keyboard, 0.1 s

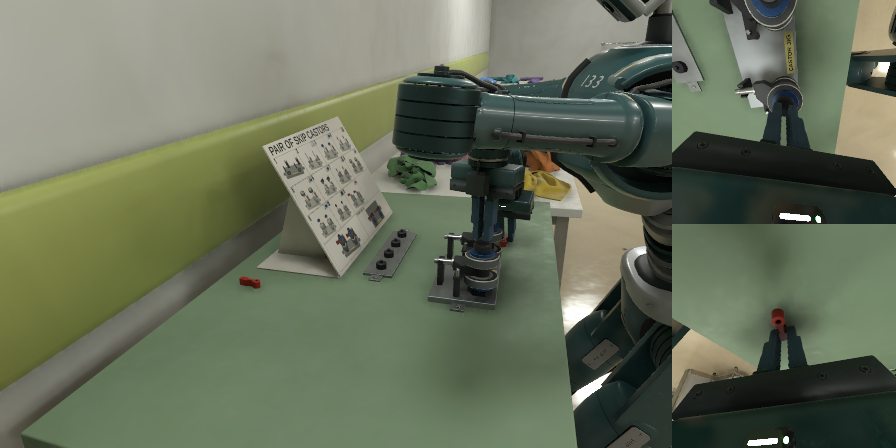R 374 422 1063, 20 92 34, -87 0 50, 11. L 243 313 807, 0 100 1, 77 1 -64, 9. Base. Camera 1290, -1 34 94, 100 4 0

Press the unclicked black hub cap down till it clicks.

R> x11 L> f3
